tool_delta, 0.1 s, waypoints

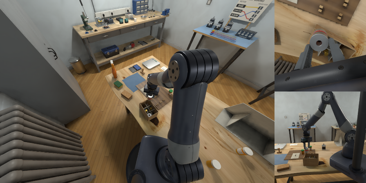R 110 637 438, 2 100 8, 95 0 -30, 39. Base. Camera 810, 0 79 61, 100 0 0

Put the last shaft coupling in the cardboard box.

R496499500500500500462 B500500501
